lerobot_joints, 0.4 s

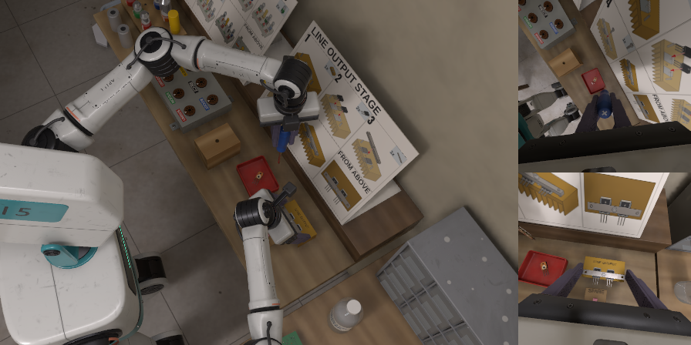R joints 73 13 -80 94 -134 85 67, 546 24 67, 49 10 -87, 20 -98 0, 101. L joints 108 25 -92 67 -77 102 124, 554 169 244, 0 0 -100, 99 -16 0, 27. Torso joints 304. Base. Camera 258 -380 1415, 17 38 -91, 95 -32 4
{"right_j1.pos": 73.0, "right_j2.pos": 13.0, "right_j3.pos": -80.4, "right_j4.pos": 94.4, "right_j5.pos": -133.7, "right_j6.pos": 84.8, "right_j7.pos": 66.9, "right_grip.pos": 79, "left_j1.pos": 108.0, "left_j2.pos": 24.9, "left_j3.pos": -91.8, "left_j4.pos": 66.8, "left_j5.pos": -77.4, "left_j6.pos": 101.6, "left_j7.pos": 123.9, "left_grip.pos": 21, "t1.pos": 303.6, "forward.pos": 0.0, "left.pos": 0.0, "turn_left.pos": 0.0}

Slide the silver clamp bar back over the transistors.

{"right_j1.pos": 72.6, "right_j2.pos": 12.8, "right_j3.pos": -80.7, "right_j4.pos": 93.9, "right_j5.pos": -134.1, "right_j6.pos": 83.9, "right_j7.pos": 66.5, "right_grip.pos": 76, "left_j1.pos": 108.1, "left_j2.pos": 24.9, "left_j3.pos": -91.8, "left_j4.pos": 66.8, "left_j5.pos": -77.4, "left_j6.pos": 101.6, "left_j7.pos": 123.9, "left_grip.pos": 0, "t1.pos": 303.6, "forward.pos": -0.2, "left.pos": 0.0, "turn_left.pos": 0.0}
